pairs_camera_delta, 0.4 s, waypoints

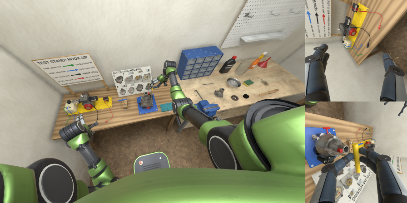R -4 -128 894, -76 54 35, -55 -26 -79, 11, tips 0 -14 146, 12 14 148, -12 15 147. L -458 162 706, -46 -17 87, 39 84 38, 126, tips 0 75 145, 12 -74 147, -12 -74 147. Base. Head -12 58. Camera 1834, 0 -53 -85

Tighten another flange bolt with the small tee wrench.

R: position x=-1 y=+1 z=+0 rotation rx=+0.4 ry=+2.4 rz=+3.8 grip=-11 thumb thumb_x=+0 thumb_y=+28 thumb_z=-17 index index_x=+0 index_y=-24 index_z=-12 middle middle_x=+0 middle_y=-22 middle_z=-11 | L: rotation rx=+0.0 ry=+0.1 rz=+0.0 | base forward=+0 left=+0 turn_left=+0.0
